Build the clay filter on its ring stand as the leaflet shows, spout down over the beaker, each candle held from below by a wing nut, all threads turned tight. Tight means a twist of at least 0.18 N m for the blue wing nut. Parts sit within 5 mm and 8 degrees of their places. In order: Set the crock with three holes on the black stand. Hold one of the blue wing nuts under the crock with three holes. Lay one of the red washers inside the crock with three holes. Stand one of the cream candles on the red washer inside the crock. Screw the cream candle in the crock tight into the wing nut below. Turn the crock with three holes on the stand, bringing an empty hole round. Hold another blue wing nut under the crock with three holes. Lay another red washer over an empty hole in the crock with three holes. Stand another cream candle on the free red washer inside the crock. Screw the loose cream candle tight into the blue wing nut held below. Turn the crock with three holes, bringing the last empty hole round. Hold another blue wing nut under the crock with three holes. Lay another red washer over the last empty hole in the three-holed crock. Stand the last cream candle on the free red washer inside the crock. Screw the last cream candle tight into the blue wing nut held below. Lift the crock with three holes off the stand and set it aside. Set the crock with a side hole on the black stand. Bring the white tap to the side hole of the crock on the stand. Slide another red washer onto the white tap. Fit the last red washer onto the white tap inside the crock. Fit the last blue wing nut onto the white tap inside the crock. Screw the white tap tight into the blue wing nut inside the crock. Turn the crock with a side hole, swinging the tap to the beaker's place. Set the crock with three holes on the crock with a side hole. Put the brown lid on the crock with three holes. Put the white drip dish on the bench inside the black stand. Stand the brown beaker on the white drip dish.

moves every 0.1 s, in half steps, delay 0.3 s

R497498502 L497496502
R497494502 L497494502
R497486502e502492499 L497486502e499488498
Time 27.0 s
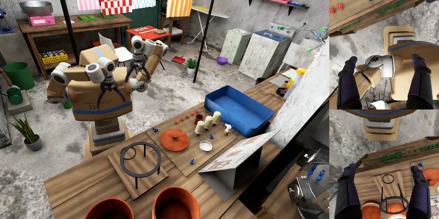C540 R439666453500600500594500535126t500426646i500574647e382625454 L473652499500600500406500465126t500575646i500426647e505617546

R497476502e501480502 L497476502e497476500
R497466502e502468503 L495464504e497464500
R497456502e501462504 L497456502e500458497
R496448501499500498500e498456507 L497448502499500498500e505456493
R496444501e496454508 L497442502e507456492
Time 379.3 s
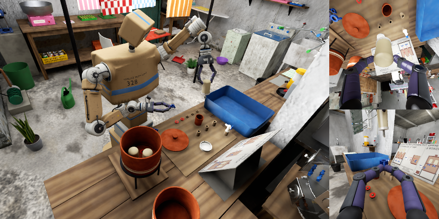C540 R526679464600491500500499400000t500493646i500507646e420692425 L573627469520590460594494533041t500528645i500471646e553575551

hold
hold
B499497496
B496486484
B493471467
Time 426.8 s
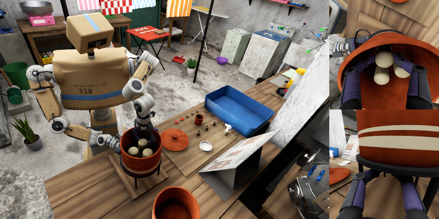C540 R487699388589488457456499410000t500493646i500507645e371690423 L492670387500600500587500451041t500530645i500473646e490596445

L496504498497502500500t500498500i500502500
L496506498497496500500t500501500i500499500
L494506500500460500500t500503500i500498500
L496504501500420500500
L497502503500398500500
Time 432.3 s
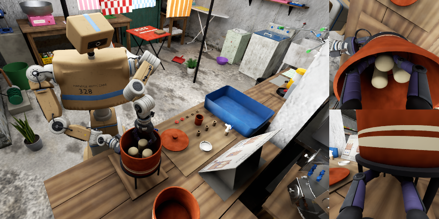C540 R486699388589488456456499410000t500491646i500507646e371690423 L493672388500600501592500460040t500529645i500473646e492595446

Rt500502499i500498499 Lt500499500i500502500
Rt500498500i500502500 Lt500502500i500498500
Rt500496500i500504500 Lt500504500i500496500
Rt500492500i500508500 Lt500504500i500496500
Rt500491499i500509500
R498496504t500494500i500506501 Lt500501500i500497500
Rt500498500 L498496504i500497500
R498498504 Lt500501501
R498502504t500501500 Li500498501
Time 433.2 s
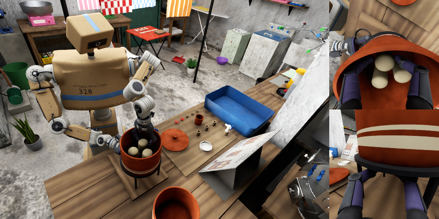C540 R486699387589488456456499410017t500482646i500516646e371690423 L492672388500600501592500460048t500534645i500469646e492595446

R494504508500498500500 L498480504496506501500
R485506510 L495446507488508502500e513476518
R472508516 L495418512483504501500
R457508521 L497410518476500502500
R444508527 L499424517477500504500
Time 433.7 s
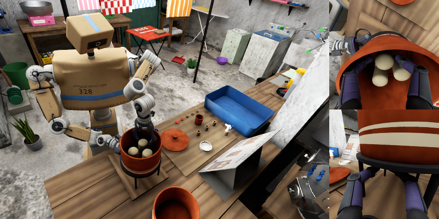C540 R485700389590488457457499410018t500482646i500517647e370691424 L492667388499600497590499457051t500535646i500467647e494592448

R435508531 L498462510487500503500
R426508534 L498488501
R423508536e432512500 L497498500
R426498536e435506497
R430482535e436502496
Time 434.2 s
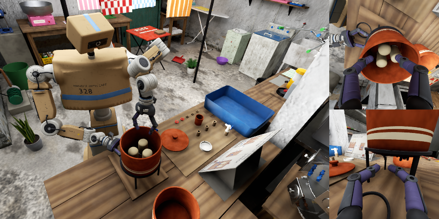C540 R471703396590489457457499410018t500483646i500517647e355695424 L492653390498598483590495458051t500535646i500467647e502585458

R439460530e441496492
R454440523e456488485
R463426518
R469422516
R472422513
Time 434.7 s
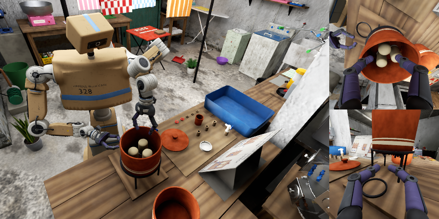C540 R454697404590489457457499410018t500483646i500517647e339695422 L492653390498599483590495458051t500535646i500467647e502585458

R475426513
R481442511e491490486
R490468506e498492488
hold
hold
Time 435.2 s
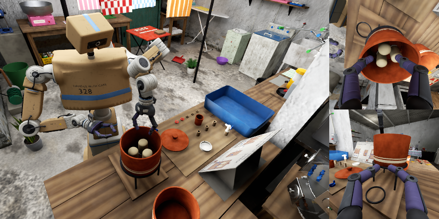C540 R447679407590488457457499410018t500483646i500517647e333692419 L492653390497599483590495458051t500535646i500467647e502585458

hold
hold
hold
R501498504
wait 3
L500474521501490502500
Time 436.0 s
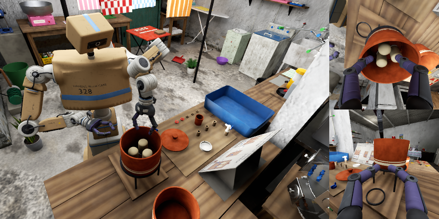C540 R447678407590488457457499410018t500483646i500517647e334692418 L492653390498599483590495458051t500535646i500467647e502585458

L502452546504478505500
R500498503 L504456576508464506500e520468549
L505482598509454508500e537470563
L505500611510448505500e551480572
L503508612508446504500e557494567
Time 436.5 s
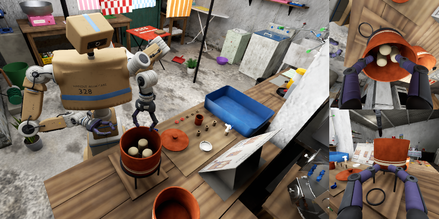C540 R447678407590488457457499410018t500483646i500517647e334692418 L493647395497599484594497467051t500535646i500467647e504580464

L504510610506446500500e550496568
L502510611503448500500e541496573
L501510601502458499500e533500567
L500508581500470497500
L499504548500482497500
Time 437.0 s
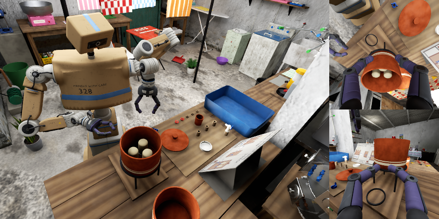C540 R447678407590488457457499410018t500483646i500517647e334692418 L494649423501599488599501513051t500535646i500467647e518577484

L498500520
hold
hold
hold
hold
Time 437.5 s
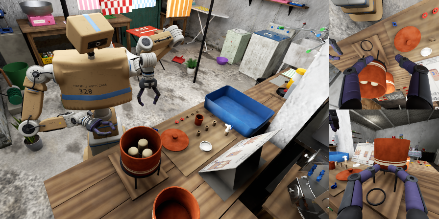C540 R447678407590488457457499410018t500483646i500517647e334692418 L494650437504599488595500532051t500535646i500467647e521578492

hold
L496496501
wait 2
L498498501
hold
B500502505
